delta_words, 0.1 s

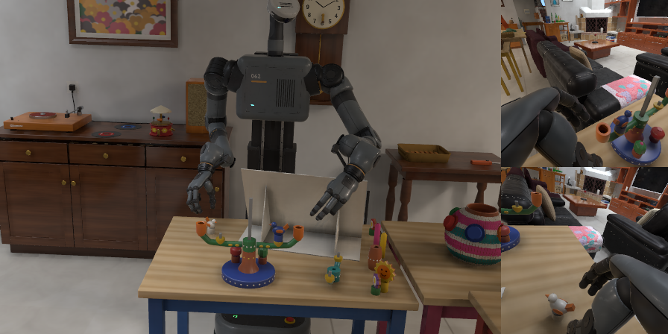R -143 668 1776, 28 92 -29, -71 0 -71, 50, tips 17 14 124, 27 80 125, 6 80 125, -13 40 67. L 220 538 1444, -54 83 15, 25 -1 97, 55, tips 17 -11 124, 27 -82 125, 6 -83 124, -13 -40 67. Base. Camera 754, 1 28 96, 100 -3 0

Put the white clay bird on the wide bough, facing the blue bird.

R right 10 down 22 near 13 close 3t500502500i500497500m500497500r500500500 L near 1 close 1t500500500i500500500m500500500r500500500 B500500500
